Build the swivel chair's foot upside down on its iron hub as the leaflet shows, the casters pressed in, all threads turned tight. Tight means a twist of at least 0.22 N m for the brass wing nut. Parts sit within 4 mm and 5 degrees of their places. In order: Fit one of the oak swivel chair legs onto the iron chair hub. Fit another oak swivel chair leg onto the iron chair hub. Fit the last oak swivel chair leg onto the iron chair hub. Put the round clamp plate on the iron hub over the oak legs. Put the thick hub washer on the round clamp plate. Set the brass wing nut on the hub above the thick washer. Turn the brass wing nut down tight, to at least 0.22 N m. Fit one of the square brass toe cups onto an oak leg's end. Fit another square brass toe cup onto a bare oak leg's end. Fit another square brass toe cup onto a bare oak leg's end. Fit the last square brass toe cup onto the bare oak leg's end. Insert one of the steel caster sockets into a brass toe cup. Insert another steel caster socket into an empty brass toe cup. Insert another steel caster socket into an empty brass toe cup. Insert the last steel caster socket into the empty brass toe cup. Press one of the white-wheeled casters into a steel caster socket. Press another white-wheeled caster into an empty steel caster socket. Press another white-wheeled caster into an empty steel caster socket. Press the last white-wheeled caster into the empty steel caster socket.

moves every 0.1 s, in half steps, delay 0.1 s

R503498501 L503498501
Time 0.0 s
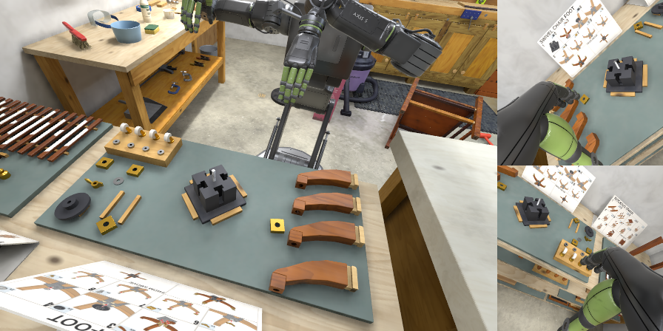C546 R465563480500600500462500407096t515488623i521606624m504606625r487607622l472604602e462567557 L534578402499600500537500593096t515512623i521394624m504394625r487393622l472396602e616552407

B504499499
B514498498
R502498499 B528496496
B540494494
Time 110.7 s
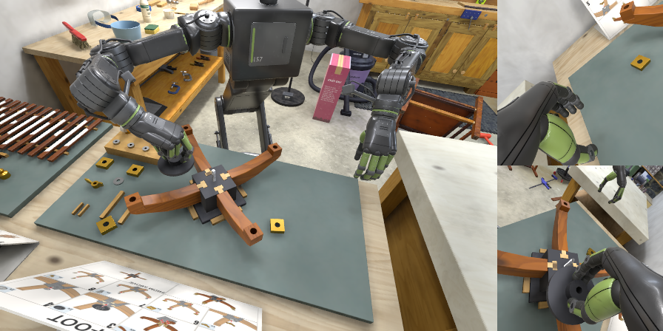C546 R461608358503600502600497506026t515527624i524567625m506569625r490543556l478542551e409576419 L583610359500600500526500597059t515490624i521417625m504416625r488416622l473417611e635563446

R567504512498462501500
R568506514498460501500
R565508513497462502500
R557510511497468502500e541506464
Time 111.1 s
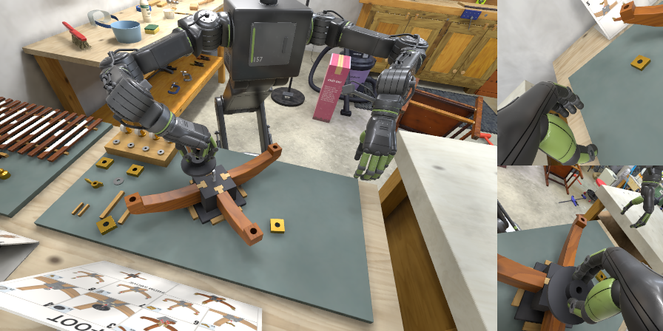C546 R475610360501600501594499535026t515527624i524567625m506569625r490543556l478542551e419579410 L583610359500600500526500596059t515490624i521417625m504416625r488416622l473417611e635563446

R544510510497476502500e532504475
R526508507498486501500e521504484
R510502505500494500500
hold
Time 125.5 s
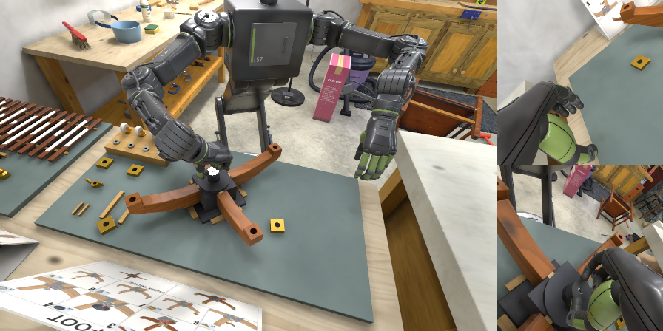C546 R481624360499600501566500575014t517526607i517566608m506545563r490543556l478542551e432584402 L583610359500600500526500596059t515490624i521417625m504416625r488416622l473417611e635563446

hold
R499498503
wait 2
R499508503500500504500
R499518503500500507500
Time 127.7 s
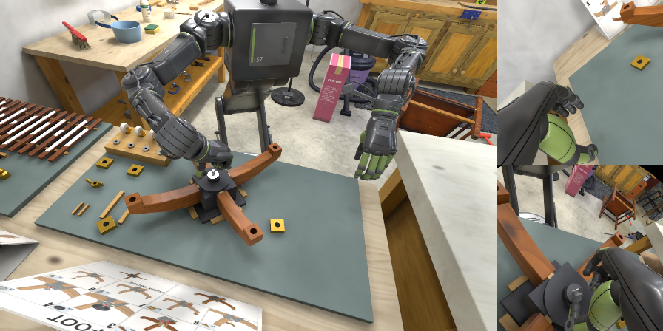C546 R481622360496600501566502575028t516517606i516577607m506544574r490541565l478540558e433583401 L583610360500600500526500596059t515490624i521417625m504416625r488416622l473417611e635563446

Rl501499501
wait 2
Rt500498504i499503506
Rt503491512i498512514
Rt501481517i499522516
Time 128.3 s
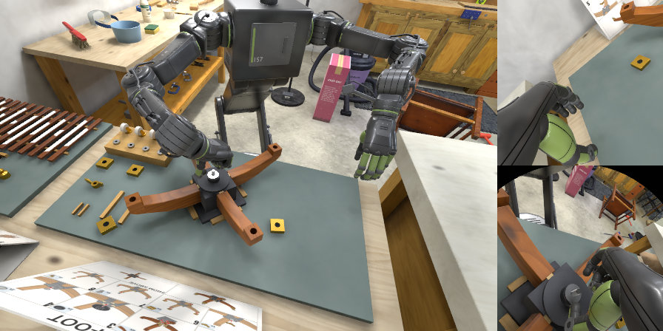C546 R481622360496600501566502575031t516516609i515579611m506544575r490540566l479539559e433583401 L583610359500600500526500596059t515490624i521417625m504416625r488416622l473417611e635563446

Rt498475512i500523509
Rt498481505i501514502
Rt498490499i501505499
Rt499496499
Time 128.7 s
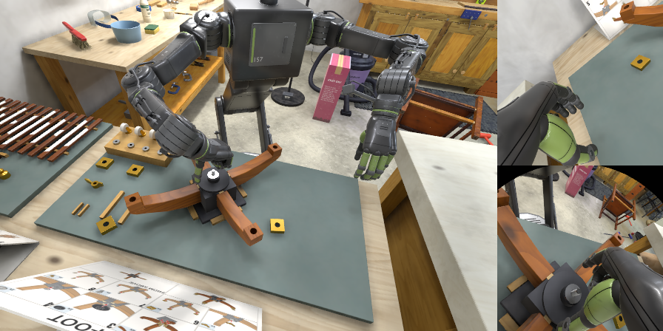C546 R481622360496600501566502575069t516490624i515605624m506544575r490540566l479539559e433583401 L583610359500600500526500596059t515490624i521417625m504416625r488416622l473417611e635563446

hold
Ri500501500
R495496503500502500500t500508501i500488502
R482492505500510500500t500513501i500482502
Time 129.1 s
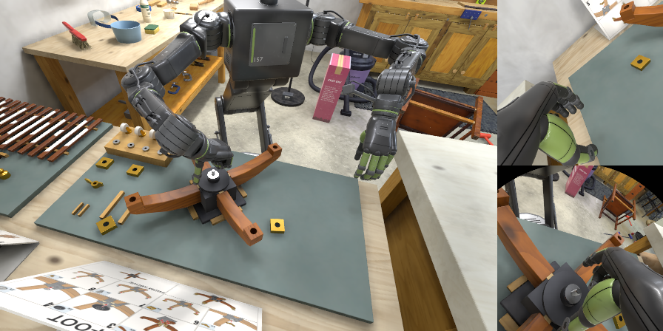C546 R481622360496600501566502575072t515488623i515606624m506544575r490540566l479539559e433583401 L583610359500600500526500596059t515490624i521417625m504416625r488416622l473417611e635563446

R465490505500522500500t500513501
R448486507500532500500t500512500i500489500
R438486506500536500500t500513500i500489500e442486539
R432484505497538499500t500512500i500489500
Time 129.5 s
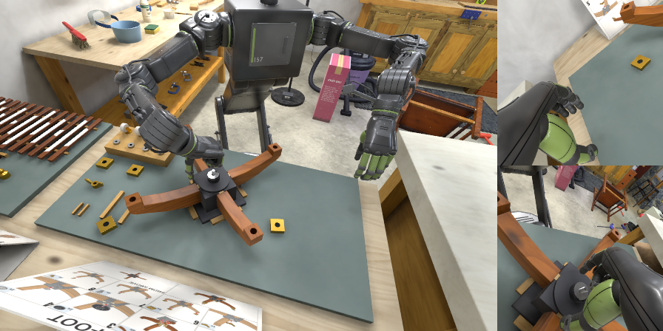C546 R472620361496600502579502562045t515504624i515585626m506544575r490540566l479539559e423581408 L583610359500600500526500596059t515490624i521417625m504416625r488416622l473417611e635563446

R434486504497540499500t500512500i500488500
R435488506500540500500t500510500i500495500
R436490508500538500500t500504500
R436492508500538500500t500502500i500494499m500500499
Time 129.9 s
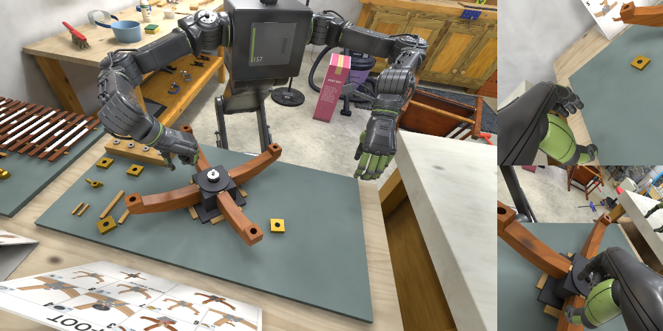C546 R458617362497600502593502536025t515519624i515574626m506544575r490540566l479539559e411578418 L583610360500600500526500597059t515490624i521417625m504416625r488416622l473417611e635563446

R435494506500540500500t500503500i500497500m500499500
R435494506498540501500t500502500i500497500
R436496508498538501500t500507499i500494499m500500498r500501498l500501499
R435496506500538500500t500502500i500501500m500501500r499500500l500500501
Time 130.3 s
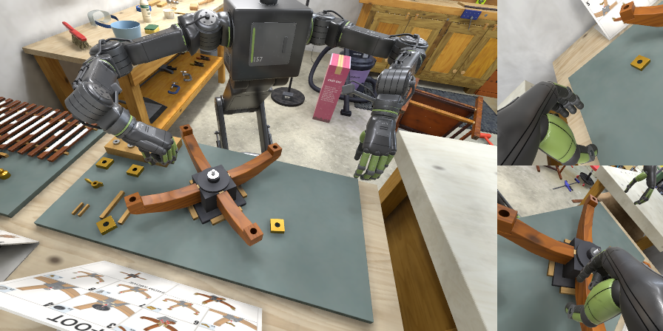C546 R443617363498600501600502507021t515521624i515571625m506543574r490540566l479539559e402574429 L583610359500600500526500596059t515490624i521417625m504416625r488416622l473417611e635563446

R435496506499540498500i500502500l500500501
R435498506497540499500r500500501
R436498508498540501500t500499500
R436500508500538500500
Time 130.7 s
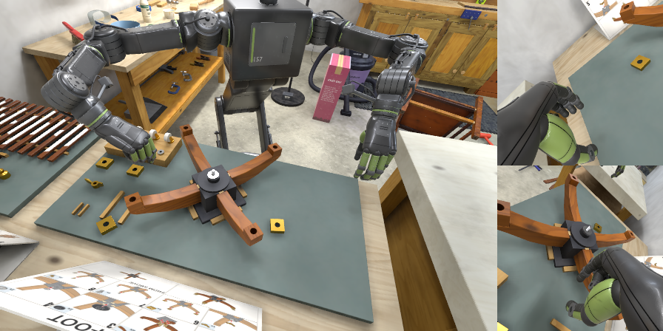C546 R429616364499600501598501478020t515523624i515571625m506544574r490540566l479539560e396567440 L583610359500600500526500596059t515490624i521417625m504416625r488416622l473417611e635563446

R435502506500538500500
R435508506500540500500
R435514506498540501500
R435522506498538501500
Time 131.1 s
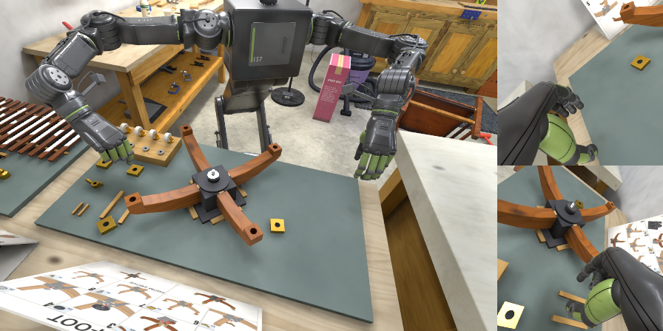C546 R414618365499600501587501450020t515522624i515571625m506544574r490540566l479539560e394561448 L583610359500600500526500597059t515490624i521417625m504416625r488416622l473417611e635563446

R436530508500538500500
R436540508500540500500
R435548506498540501500
R435556506497540499500
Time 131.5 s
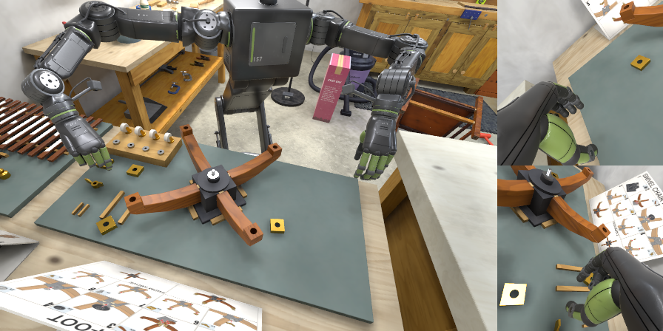C546 R400626366500600501569501427020t515522624i515571625m506544574r490540566l479539560e393558451 L583610360500600500526500597059t515490624i521417625m504416625r488416622l473417611e635563446

R438556506498538501500
R449548506498532501500
R463534505500522500500
R481516503500512500500
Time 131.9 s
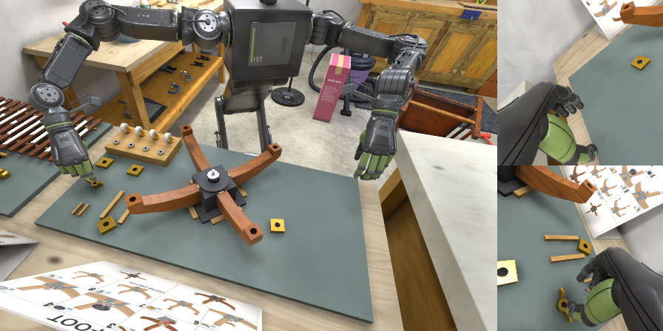C546 R387637366500600500548500412020t515522624i515571625m506544574r490540566l479539560e393559451 L583610359500600500526500596059t515490624i521417625m504416625r488416622l473417611e635564446

hold
R502496503
hold
R502500503
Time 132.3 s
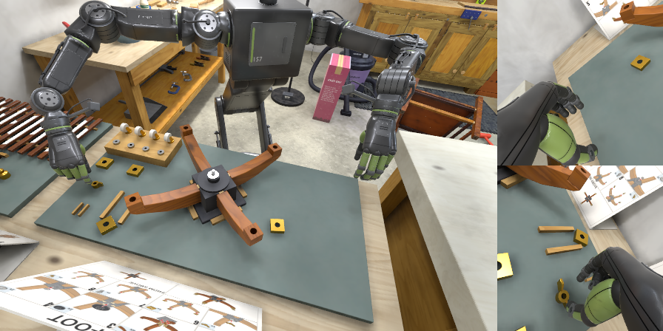C546 R386639366500600500545500411020t515522624i515571625m506544574r490540566l479539560e393559451 L583610359500600500526500596059t515490624i521417625m504416625r488416622l473417611e635563446

R503514505499502503500
R504528510499504503500
R504532510
R502528506498502501500t500505500i500496500
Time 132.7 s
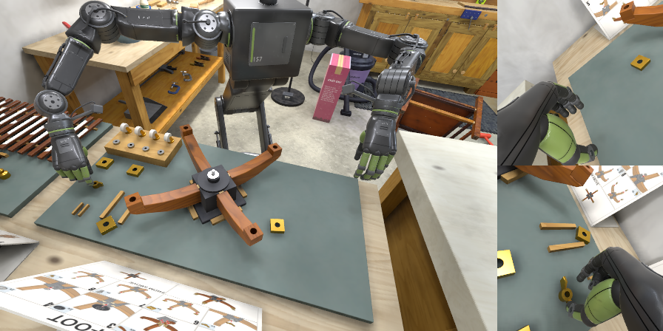C546 R386643367499600500543500410020t515522624i515571625m506544574r490540566l479539560e393560450 L583610359500600500526500597059t515490624i521417625m504416625r488416622l473417611e635563446

R502526503
R502522503t500505500i500496500
R501510502t500504500i500495500
Rt500504500
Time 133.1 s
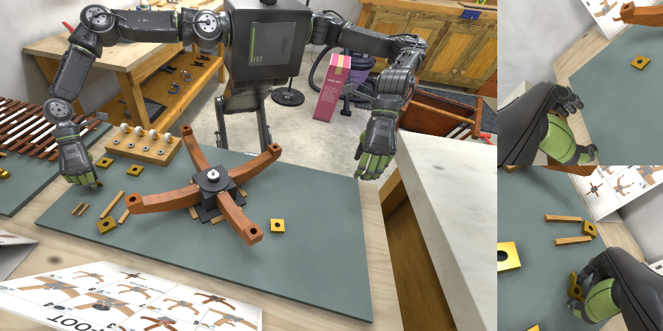C546 R386649368499600499543500410013t515527624i516567625m506544574r490540566l479539560e393562449 L583610359500600500526500596059t515490624i521417625m504416625r488416622l473417611e635563446

Rt500504500i500495500
Rt500504500i499500500
Rt500503499i500496499
Rt501509497i502490497m500500498r500500498l500500498
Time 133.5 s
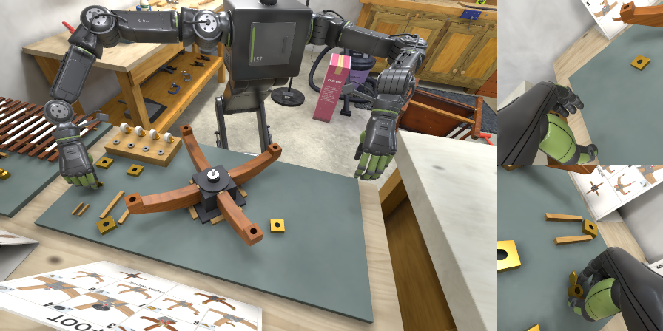C546 R386649368499600499543500410009t515530625i515565626m506544574r490540566l479539560e393562449 L583610360500600500526500596059t515490624i521417625m504416625r488416622l473417611e635563446

Rt502514495i503483494m500500497r500500497l501500497
Rt501515495i502484494m500500497
Rt501516495i502484495m500500497r500500497l501501497
R502488503i502485495m500500497r500500497
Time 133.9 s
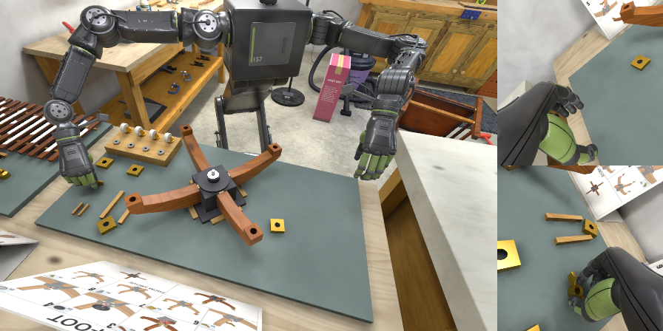C546 R386649368499600499543500410007t515531624i515562625m506544571r490540563l479539557e393562449 L583610359500600500526500596059t515490624i521417625m504416625r488416622l473417611e635563446

R504468502t502511497i502490497m500500497l500500498
R510446501500496500500t502506499i501495499m500500497r500500497l500500498
R531428500500486500500m500500497l500500498
R551418498500476500500t502509498i500493498m500500497r500501497l500501498
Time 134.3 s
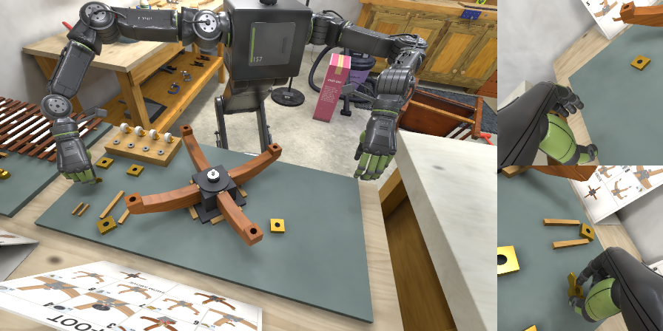C546 R388641368498600499545500411008t514531624i516563625m507544568r491540560l479540554e393557452 L583610359500600500526500596059t515490624i521417625m504416625r488416622l473417611e635563446

R563414495500470500500t502510497i501490497m500500497l500501498e498490515
R568414495500468500500t502512496i502488496m500500497
R573418496500466500500t502513496i502487496r499501499l500501499
R576428497500464500500t502515495i502485495m500501498r499501499l500501499
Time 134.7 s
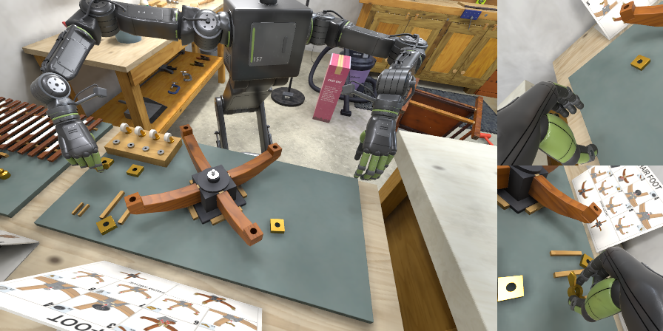C546 R401624366498600499564500423007t515532624i516562625m507544564r491541557l479541552e393555455 L583610360500600500526500597059t515490624i521417625m504416625r488416622l473417611e635564446

R579444497502462499500t502516495
R581460496502462499500i502484495r500501499
R579476494499462498500
R581486496499462498500
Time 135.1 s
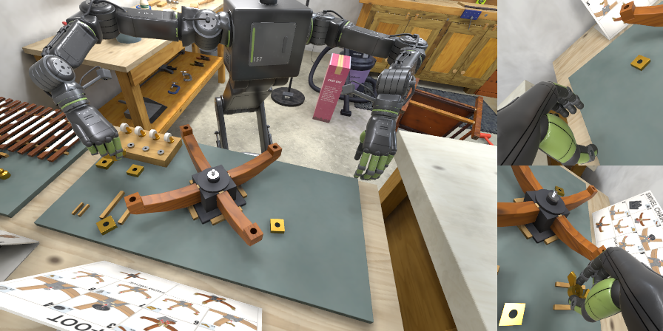C546 R418614365498600499582501443007t515532624i515562625m507545562r490542556l478542551e393560449 L583610359500600500526500597059t515490624i521417625m504416625r488416622l473417611e635564446

R581492496500462500500
R581496496500462500500
R581496496502462499500
R581496496501462497500
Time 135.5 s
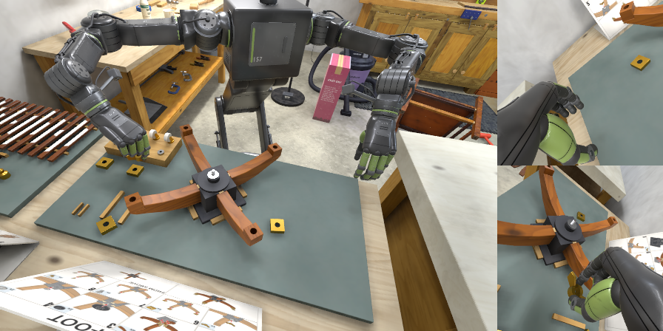C546 R435613364499600499595501469007t515532624i515562625m507545562r490542556l478542551e397568439 L583610359500600500526500596059t515490624i521417625m504416625r488416622l473417611e635563446

R581496496499462498500
R579498497500462500500
R579496497500462500500
R581496496500464500500
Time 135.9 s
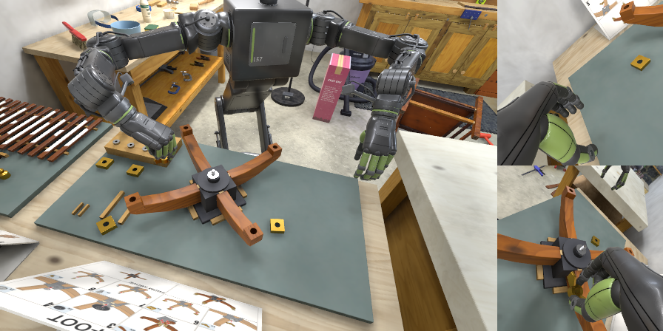C546 R453613362500600500600500497007t515532624i515562625m507545562r490542556l478542551e404576426 L583610359500600500526500596059t515490624i521417625m504416625r488416622l473417611e635563446

R581498496500464500500
R581498496500462500500
R579496494499462498500
R576498497499464498500e560510445
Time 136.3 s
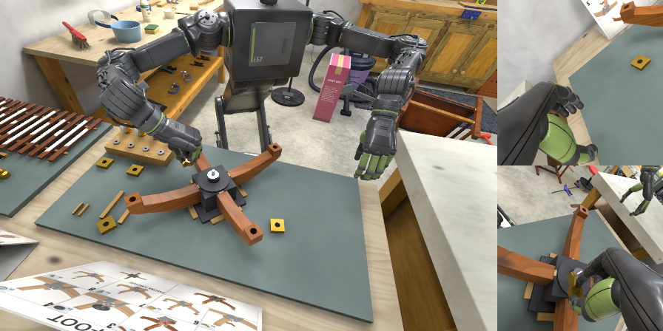C546 R470613361500600500597500525007t515532624i515562625m507545562r490542556l478542551e416582413 L583610359500600500526500597059t515490624i521417625m504416625r488416622l473417611e635563446

R559504500500472500500e549502457
R540506500500482500500e535504473
R520504502500492500500
hold
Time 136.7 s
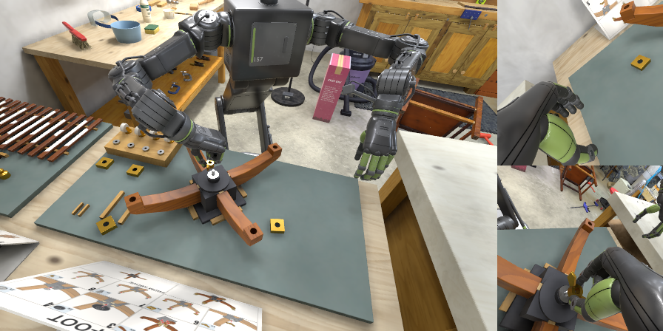C546 R481614360500600500590500543007t515532624i515562625m507545562r490542556l478542551e424582407 L583610359500600500526500596059t515490624i521417625m504416625r488416622l473417611e635563446

Rt502511497i502489497r500501499
Rt502506498i501494498
R501498502m500500501r500501500
R501504502501500497500
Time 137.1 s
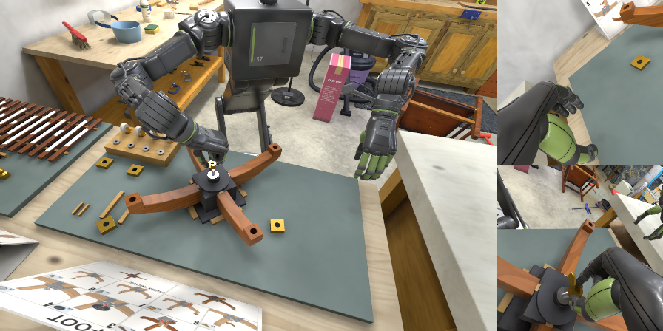C546 R481614360500600500590500543008t515531624i515563625m507545562r490543556l478542551e424583407 L583610360500600500526500596059t515490624i521417625m504416625r488416622l473417611e635563446

R501510502504500495500r500500501
R501512502504500495500
R501510502
R501506502
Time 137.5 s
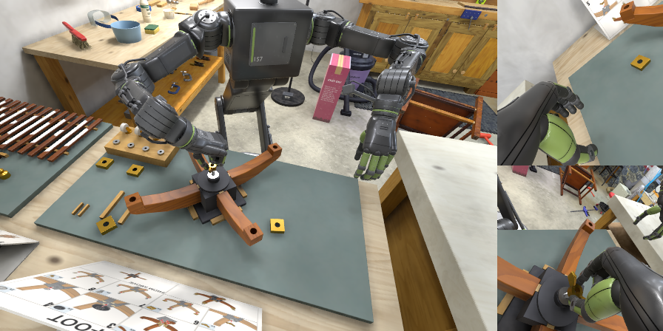C546 R481617360503600502590497543008t516531624i515563625m507545563r490543556l478542551e424584408 L583610359500600500526500597059t515490624i521417625m504416625r488416622l473417611e635563446

R502506503
R500508504
R499510503
R499506503t500508498i501492498
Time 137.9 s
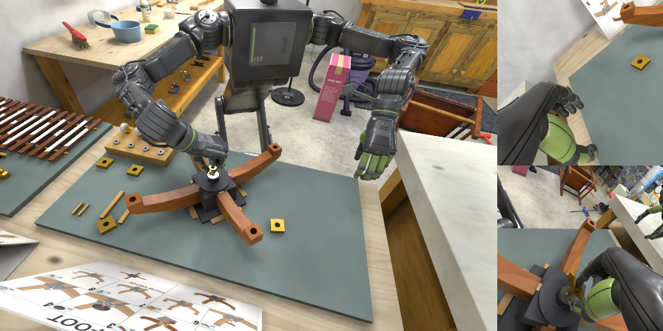C546 R481619360503600502590497543008t516531624i515563625m507545563r490543557l478542551e424585408 L583610359500600500526500596059t515490624i521417625m504416625r488416622l473417611e635563446

Rt500509498i501490497
Rt501511498i502488497
Rt502513497i502487496r499500499
R501498502t503520493i504480492r499500500
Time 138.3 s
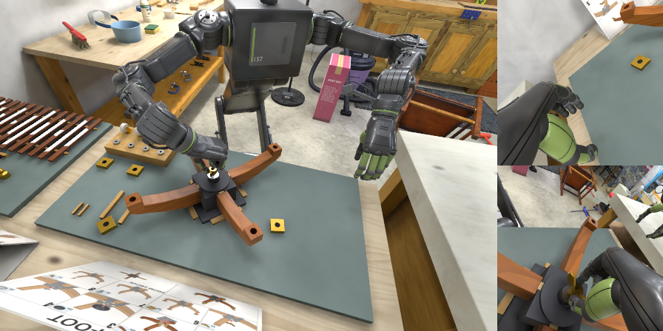C546 R481620360503600502590497543007t515532624i515562625m507545563r490543557l478542551e424585408 L583610359500600500526500596059t515490624i521417625m504416625r488416622l473417611e635563446

R501504502501500502500t505536483i507465482m500499501r500499501l500500501
R501510502503500505500t504531487i505470486r500500501
Rt501509498i500491498m500501500r500500499l501500500
R497496499t502497500i499502500m500501499l500500499
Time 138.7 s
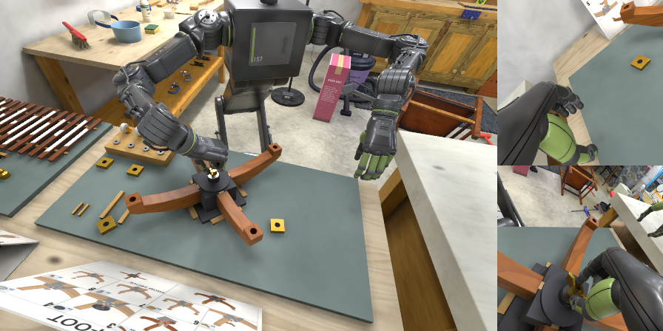C546 R482621360501600504590498543005t513533624i516562625m507544564r490543557l478542552e425585407 L583610360500600500526500596059t515490624i521417625m504416625r488416622l473417611e635563446

R492484498t502495500i499504500r500500499
R484472494498500501500t502492500i500505499m500500501
R466472484496500500500t500481500i500516499m500500502r500498503l500500503
R451480479t500480501i500520500m500500506r500498506l501499503
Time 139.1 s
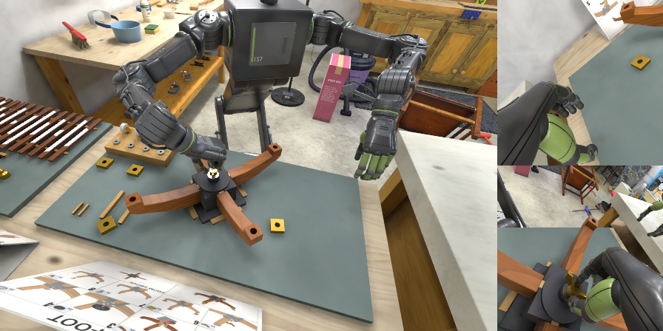C546 R479618358500600503590498543015t515527624i515568625m507545564r490543556l478542551e424583407 L583610359500600500526500597059t515490624i521417625m504416625r488416622l473417611e635563446

R443490474496500500500i500515500m500500506r500499505l501498506
R447500477i500505500m499500506r500500503l501499503
R468512487497500502500m499499505r500500502
R492520498r500500502l500500502
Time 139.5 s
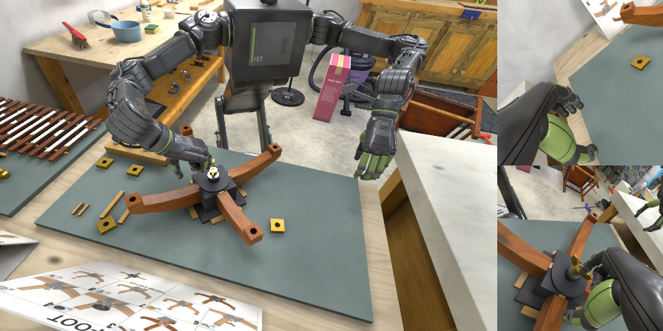C546 R467617353500600501590499543042t515509625i515585625m506545571r490541562l478540556e423582407 L583610359500600500526500596059t515490624i521417625m504416625r488416622l473417611e635563446

R500518507m500499503r500500502
R499510513r500500502
R498502520r500500502l500500501
R501498528l501500501
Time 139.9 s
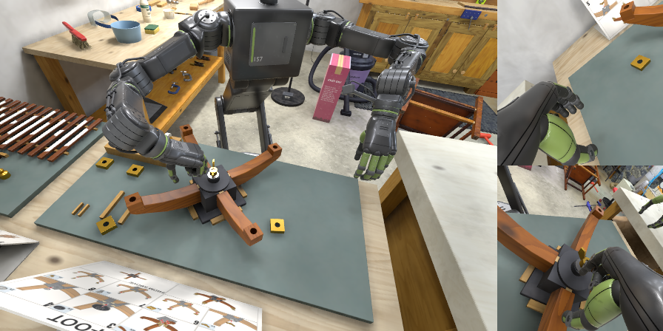C546 R466620354500600500590500543041t515508625i515585625m506544574r490541564l478540558e422583409 L583610359500600500526500596059t515490624i521417625m504416625r488416622l473417611e635563446

R509496540
R524496542
R544498531r500499501l500499501e497500502
R561498513
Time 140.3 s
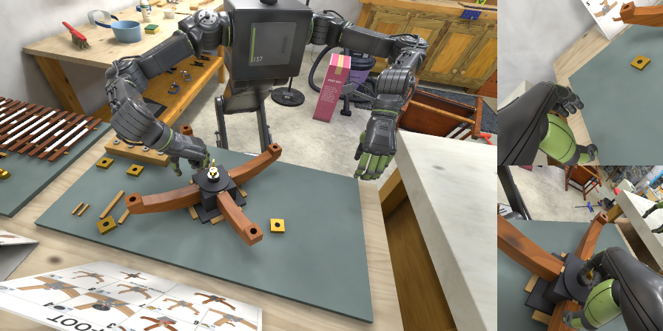C546 R470620361499600499590501543041t515508625i515585625m506544574r490541565l479540559e418584413 L583610360500600500526500596059t515490624i521417625m504416625r488416622l473417611e635563446

R559498481
R545498455i500502500
R512498440
R480498442i499502500
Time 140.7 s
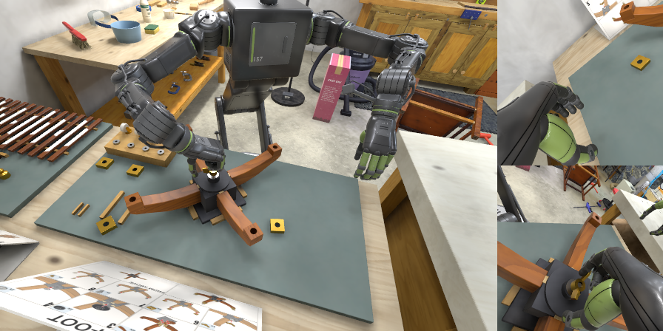C546 R480620356500600500590500543041t515508625i516585625m506544574r490540566l478539560e428584405 L583610359500600500526500597059t515490624i521417625m504416625r488416622l473417611e635563446

R450498463
R437498490
R440498524
R457498551i500496501
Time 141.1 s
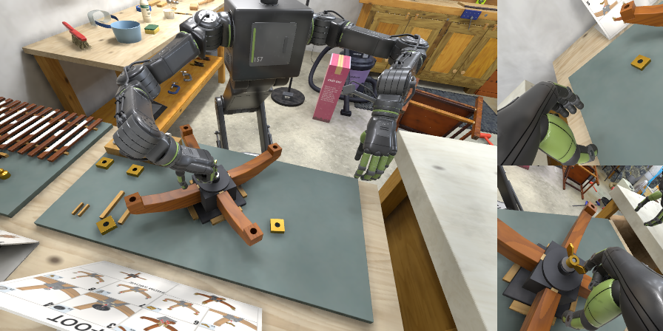C546 R470620349500600500590500543043t515508625i514589625m506544574r490540566l478539560e426583406 L584610359500600500526500596059t515490624i521417625m504416625r488416622l473417611e635563446

R488498567
R520498565i501496501e462502534
R551498543i501499500e491500508
R568498514
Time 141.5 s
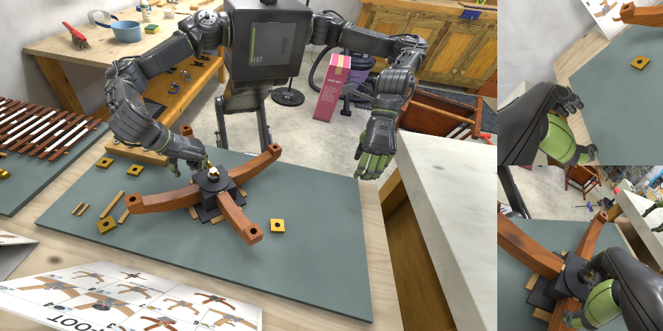C546 R469621362499600499590501543040t515508625i514583626m506544574r490540566l478539560e417583413 L583610360500600500526500596059t515490624i521417625m504416625r488416622l473417611e635563446

R564498478i501502499
R544498453i500503499
R509498440i500504499
R480498442
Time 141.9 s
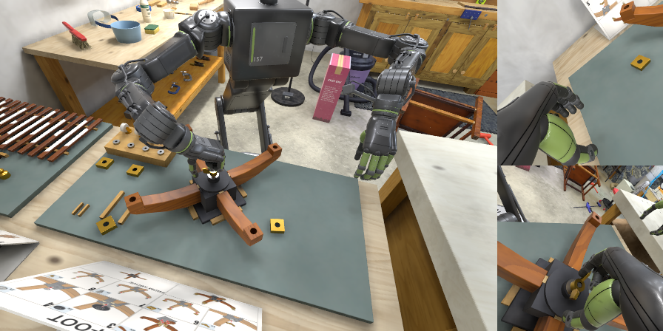C546 R480621356500600500590500543040t515509625i516584625m506544574r490540566l478539560e428584405 L583610359500600500526500597059t515490624i521417625m504416625r488416622l473417611e635563446

R450498463
R439498487
R457498499
Ri499496501
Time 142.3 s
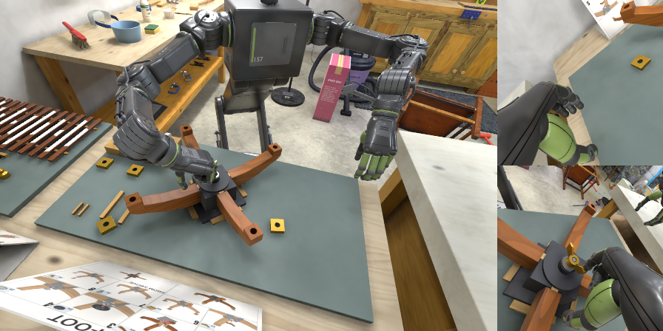C546 R470621348500600500590500543043t515509625i515588625m506544574r490540566l478539560e428583404 L583610359500600500526500596059t515490624i521417625m504416625r488416622l473417611e635563446

Ri500496501
hold
hold
R497496507i500498500
